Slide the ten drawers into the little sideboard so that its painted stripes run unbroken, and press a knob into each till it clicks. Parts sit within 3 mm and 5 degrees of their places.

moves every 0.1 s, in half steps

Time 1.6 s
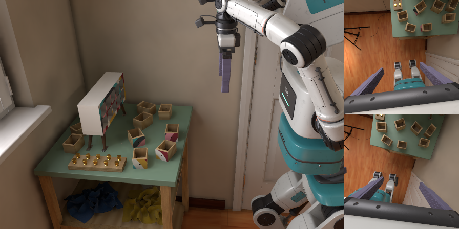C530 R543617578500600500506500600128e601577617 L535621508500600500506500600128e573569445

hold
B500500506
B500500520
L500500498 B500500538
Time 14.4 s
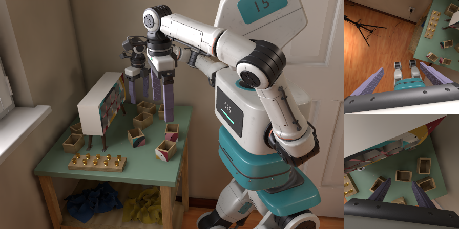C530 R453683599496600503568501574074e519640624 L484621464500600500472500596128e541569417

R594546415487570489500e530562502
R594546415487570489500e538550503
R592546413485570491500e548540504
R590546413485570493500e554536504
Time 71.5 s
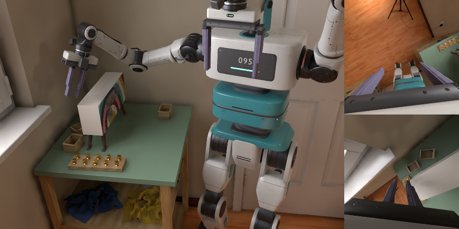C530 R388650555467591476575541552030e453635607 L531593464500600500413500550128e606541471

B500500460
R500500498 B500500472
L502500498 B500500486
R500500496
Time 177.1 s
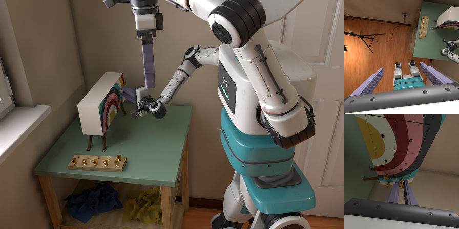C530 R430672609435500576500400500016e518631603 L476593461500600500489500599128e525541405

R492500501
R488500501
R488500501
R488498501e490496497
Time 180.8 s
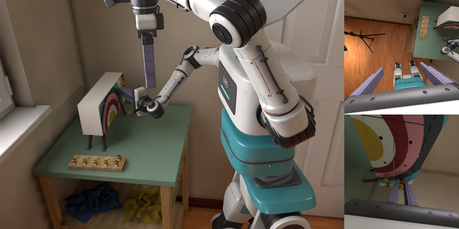C530 R428672609435500576500400500016e516631602 L477592461500600500489500599128e525541405

R494496500
hold
R492498503
hold
R494498504
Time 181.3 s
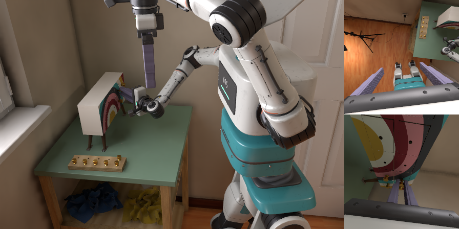C530 R428672609435501576500400501016e516631603 L477592461500600500489500599128e525541405

hold
R494502502
hold
hold
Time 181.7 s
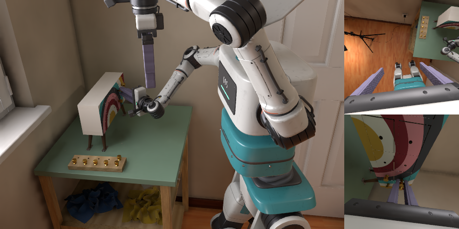C530 R428672609435500576500400500016e516631602 L477592461500600500489500599128e525541405

R492502501
R492502499
R494502498
R494502496
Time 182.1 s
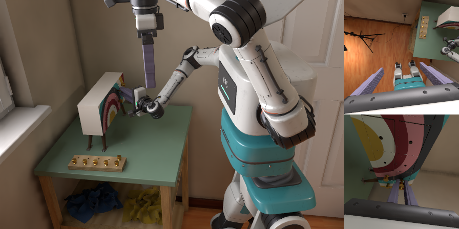C530 R428672609435500576501400500016e516631602 L477592461500600500489500599128e525541405

R492500497
R492498497
R492498495
R492496497
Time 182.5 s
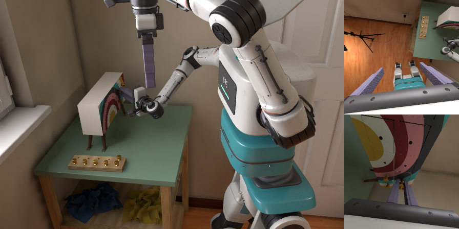C530 R428672609436500577500400500016e516631602 L477592461500600500489500599128e525541405

R492494497
hold
R492494499
R492492501
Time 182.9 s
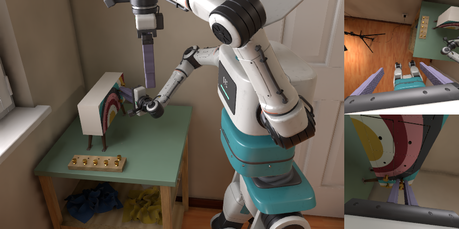C530 R428672609436501576499400501016e516631602 L477592461500600500489500599128e525541405

R492494503
R492496505
R492498505
R494498506
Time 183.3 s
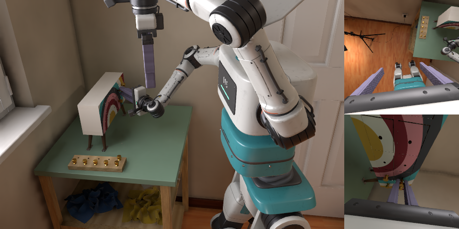C530 R428672609435501576500400501016e516631603 L477592461500600500489500599128e525541405

R494498506
R495500508
R494502506
R494504506
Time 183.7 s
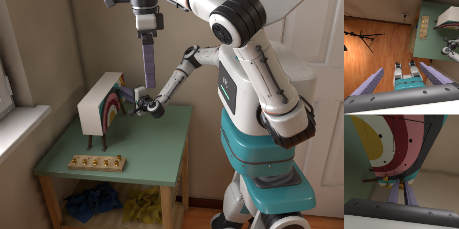C530 R428672610435500576501400500016e517631603 L477592461500600500489500599128e525541405

R494504502
R494506500
R494508496
hold
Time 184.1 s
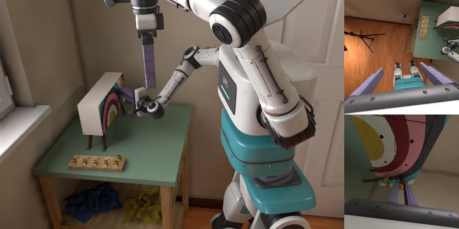C530 R428673610435500576501400500016e516631602 L477592461500600500489500599128e525541405

R492504495
R492502495
R491500493
R491500491
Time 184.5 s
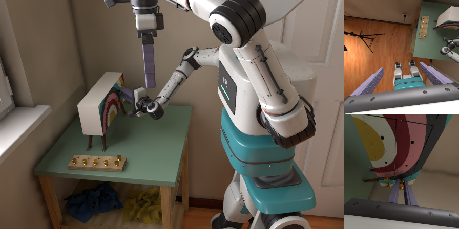C530 R428673609436500577500400500016e516632602 L477592461500600500489500599128e525541405

R491498489
R491496491
R492494495
R492492497
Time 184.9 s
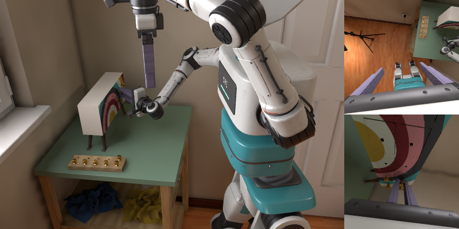C530 R428673609436501577500400501016e516632602 L477592461500600500489500599128e525541405

R492492499
R492490499
R492490499
R492490501
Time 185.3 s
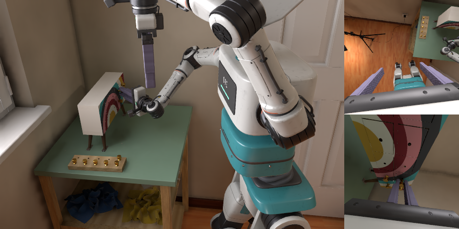C530 R428672608435501576499400501016e516631602 L477592461500600500489500599128e525541405

R492490505
hold
R492494507
R495494508
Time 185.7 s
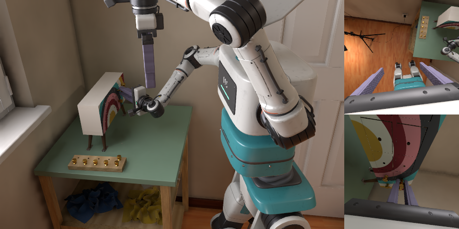C530 R428671609435501576500400501016e516631603 L477592461500600500489500599128e525541405

R495494510
R495498508
R494496504
hold
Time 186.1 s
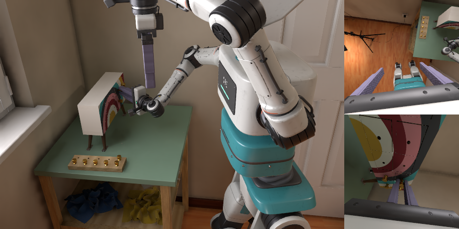C530 R428671609435501576500400501016e517630603 L477592461500600500489500599128e525541405

R494496502
R492496503
hold
R492496503498500502500
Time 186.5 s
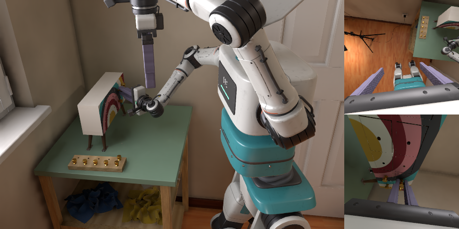C530 R427671609435501576500400501016e516631603 L477592461500600500489500599128e525541405

R492498503
R490498503500500500500
hold
R490498503500500500500
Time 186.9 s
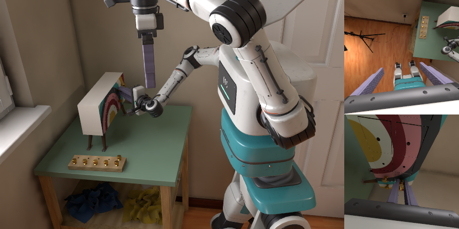C530 R427671609435502576499400502016e516631602 L477592461500600500489500599128e525541405

hold
R490498503500500500500
hold
R490498503500500500500
